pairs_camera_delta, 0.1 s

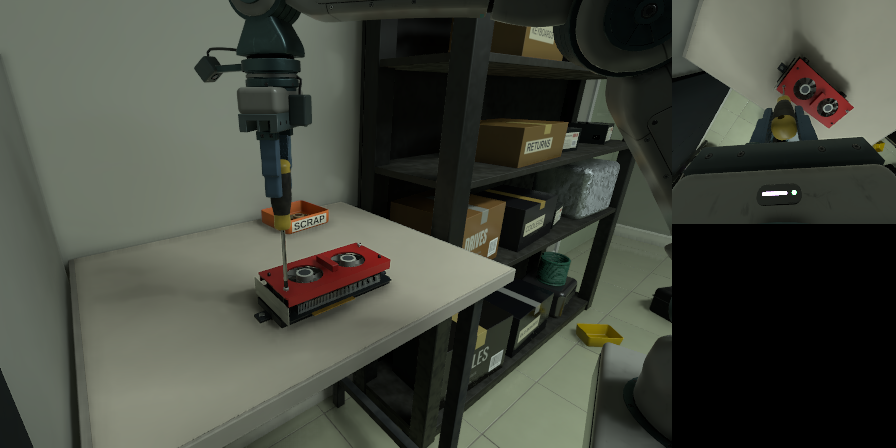R -77 -53 470, 1 94 35, 18 -34 92, 31. Base. Camera 332, 0 -94 -35

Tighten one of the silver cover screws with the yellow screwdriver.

position x=+0 y=-5 z=-2 rotation rx=+0.0 ry=-1.4 rz=-0.5 grip=-31 | base forward=+0 left=+0 turn_left=+0.0
